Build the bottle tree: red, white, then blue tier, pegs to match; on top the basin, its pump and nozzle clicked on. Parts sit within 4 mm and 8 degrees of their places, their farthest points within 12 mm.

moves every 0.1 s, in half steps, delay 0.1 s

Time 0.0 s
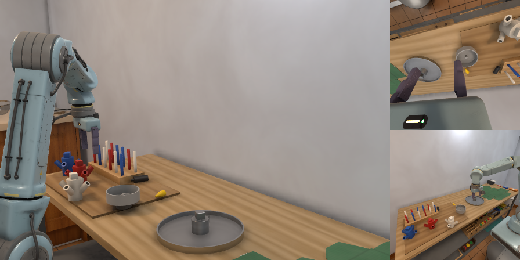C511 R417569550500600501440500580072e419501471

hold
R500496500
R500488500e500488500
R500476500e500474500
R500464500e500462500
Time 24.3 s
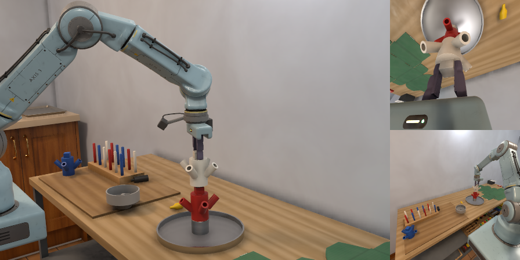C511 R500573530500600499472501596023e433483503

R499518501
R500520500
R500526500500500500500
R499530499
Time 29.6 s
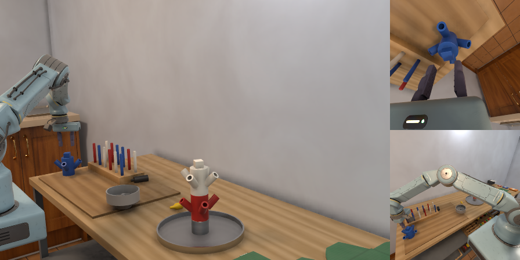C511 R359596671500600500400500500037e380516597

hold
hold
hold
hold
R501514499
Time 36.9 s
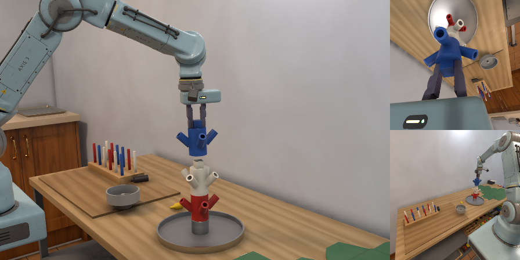C511 R498550526502600499404502472023e422473507

R500512500
R501526499499500501500
R501526499
R501518499
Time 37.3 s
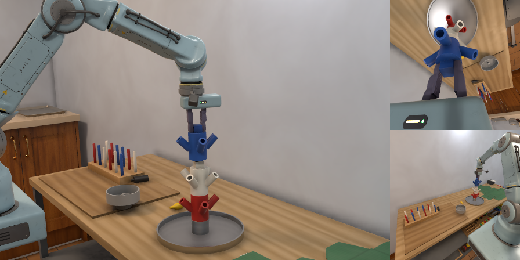C511 R498554526501600499404501472023e423474507

R500516500
R500520500
R500526500
R500532500
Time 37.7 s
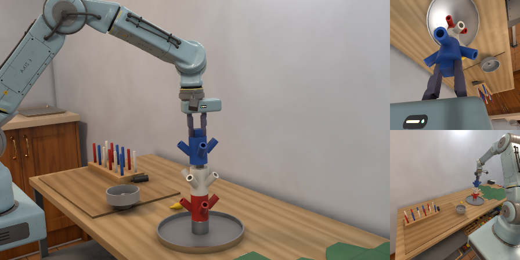C511 R498557526502600499404502472023e424475507

R500534500
R500534500
hold
R500526500
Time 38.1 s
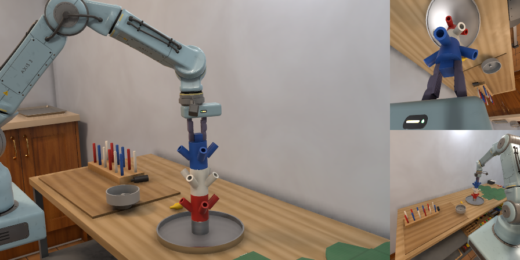C511 R498560526502600499404502472023e425476507

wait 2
R500514500
R500504500500500500514
R500502500
hold
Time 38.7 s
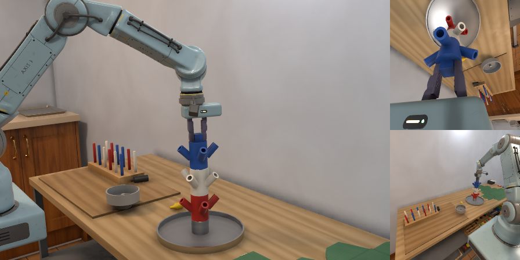C511 R498560526502600499404502472026e425476507

hold
R499496501
R497484500
R494468500
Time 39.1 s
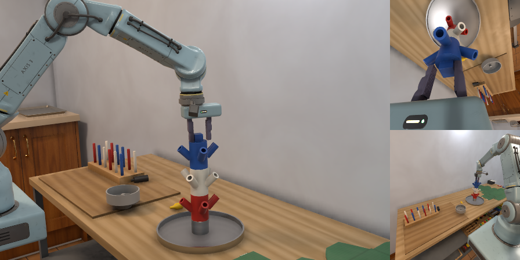C511 R498560526502600499404502472037e425475507

R493458504
R491458517501496499486
R485470548502492496500
R477488577502488493500
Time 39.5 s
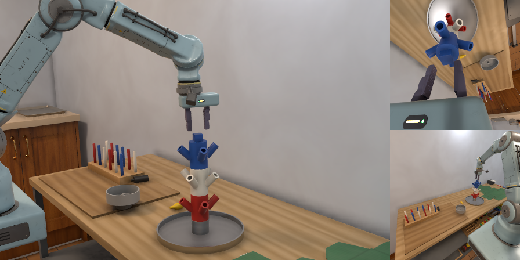C511 R496552528503600500404503471037e421473507

R467506601502484490500
R459514614503480489500
R454520616505476487500
R451524614503474486500
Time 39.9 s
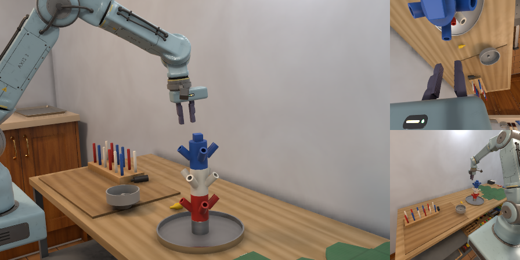C511 R488552552511599503410511458023e415469517

R450526609503474483500
R447526609502472482500
R443528608500470480500
R441528603502470479500
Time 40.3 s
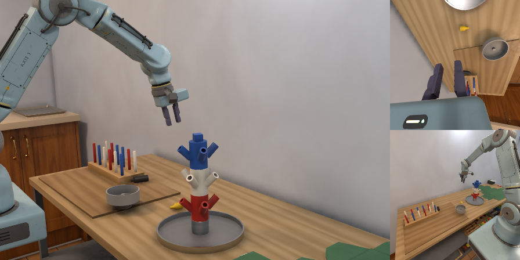C511 R478557573521598507421521443023e412469524

R440526599500470477500
R437526599498468477500
R434528596496468476500
R434528593496468476500
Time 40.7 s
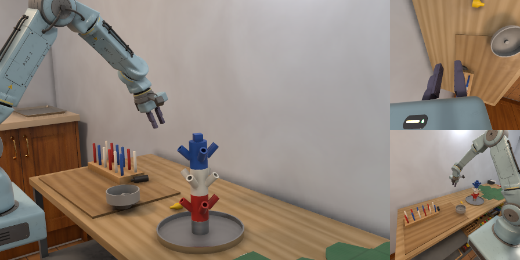C511 R465563596535593513441532426023e406469537

R433526592495468474500
R430528592492470474500
R426526590492470474500
R426526588491470473500
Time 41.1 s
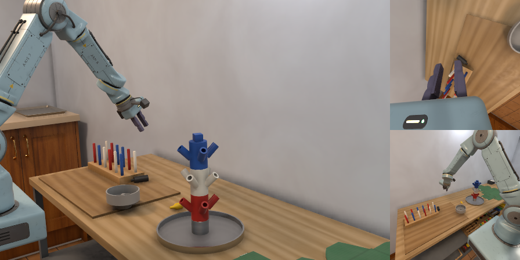C511 R450569617548586519468537413023e395472554

R422526589489472471500
R420526587489474471500
R419526583489474471500
R416526583488474473500
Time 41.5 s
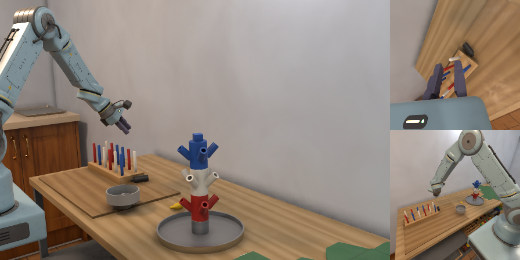C511 R433575636560576524495534406023e379479571

R416526580486478474500
R416526577486480474500
R411528577486480474500
R407528576488482476500
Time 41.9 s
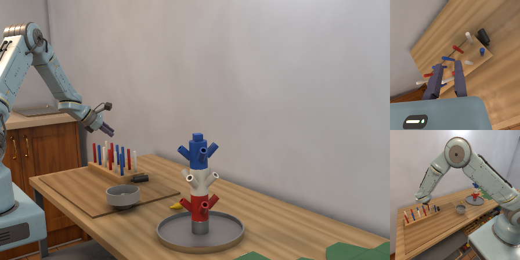C511 R414581654570566529518523404023e364490584

R407528576489484477500
R408530574488486479500
R412532570489488483500
R418532565492490486500
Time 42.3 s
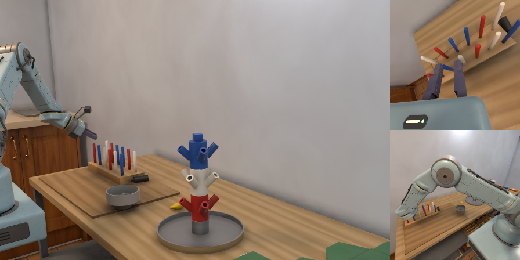C511 R393587671577556532532509406023e349505594

R441530554495492489500
R467528543495494491500
R498524527
R518518516
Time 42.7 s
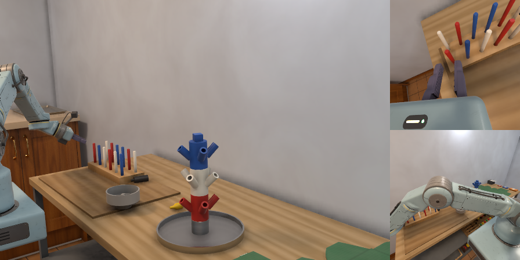C511 R380594684580550533538500408023e341522600

R518510507
hold
hold
hold
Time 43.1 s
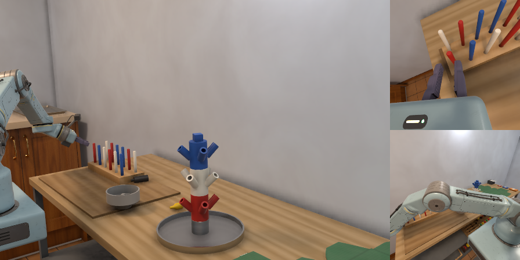C511 R382597686580550534539500408023e343525601

hold
hold
R511506506
R524512510
R529518513
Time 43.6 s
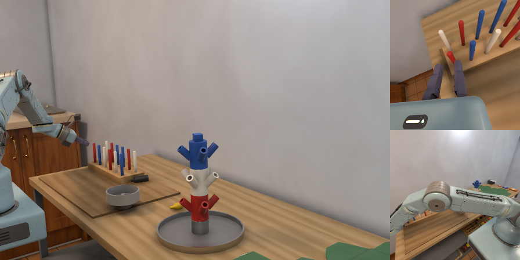C511 R383597686580550534539500408023e343526601

R528518515501500499500
R521516513
R515508510
R507504504
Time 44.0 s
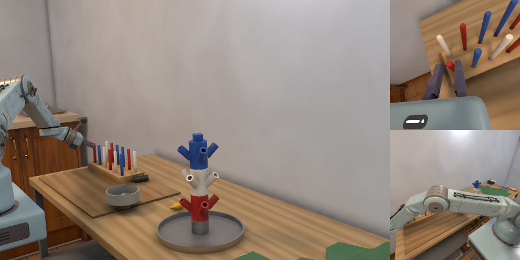C511 R389601689580550534539500408023e347531603

hold
hold
R499500501500500500477
hold
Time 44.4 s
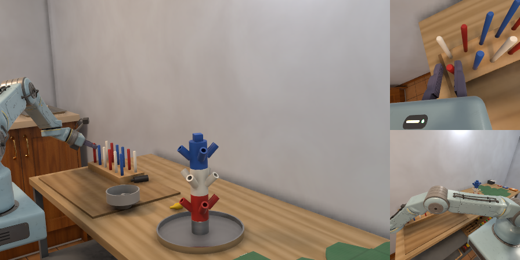C511 R390601690580550534539500408023e348532604

hold
hold
hold
hold
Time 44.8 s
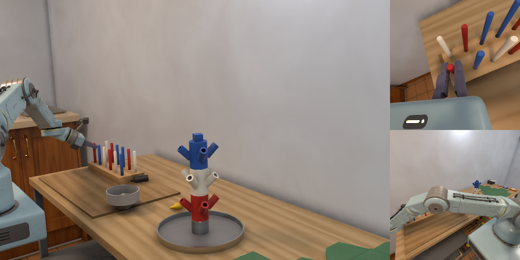C511 R390601690580550534539500408011e348532604

hold
hold
R500484500
R500466500
R500448500
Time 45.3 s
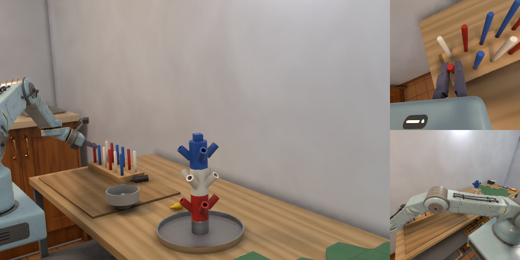C511 R390600690580549534539500408010e348531603

R501436499499502501500
R509416495498504504500
R523400489498504507500e529426478
R546402478497506508500e544422474
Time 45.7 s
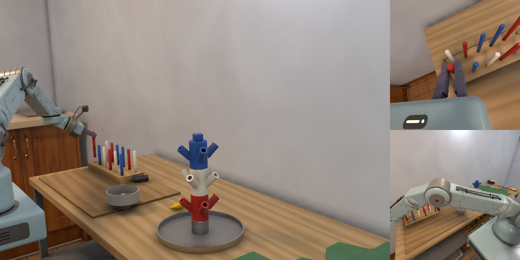C511 R390586690580551533538500407010e349521601

R567412469496508510500
R584432458494508511500
R597450448494508511500
R604470441493510513500
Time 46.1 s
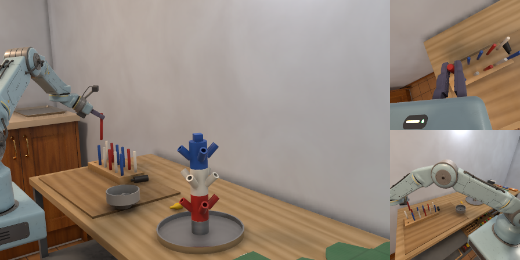C511 R404566683577557527533500406010e359505594

R606482437493510513500
R605492433493512513500
R603498431491512514500
R599504430491512514500
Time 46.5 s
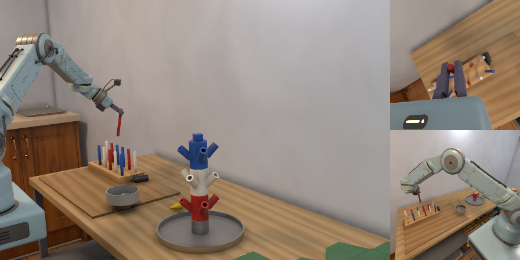C511 R427562669573566518526498403010e374495587

R598508428491514514500
R595510426491514514500
R595512423491514514500
R594512421490514513500
